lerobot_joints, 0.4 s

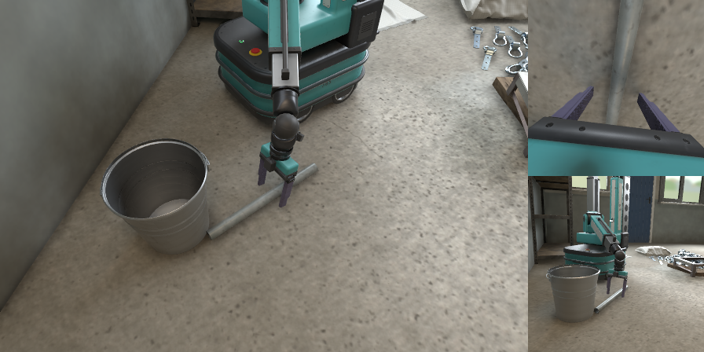R joints -55 67 90 -11 -60 57, 425 462 31, 20 1 -98, -6 100 0, 104. Torso joints 16. Camera 797 1017 927, -34 -54 -77, -83 56 -3
{"j1.pos": -55.1, "j2.pos": 66.6, "j3.pos": 90.1, "j4.pos": -10.8, "j5.pos": -59.7, "j6.pos": 56.7, "grip.pos": 82, "t1.pos": 16.0}

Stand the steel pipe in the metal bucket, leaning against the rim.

{"j1.pos": -55.0, "j2.pos": 65.5, "j3.pos": 96.5, "j4.pos": -10.9, "j5.pos": -58.6, "j6.pos": 56.8, "grip.pos": 50, "t1.pos": 16.0}
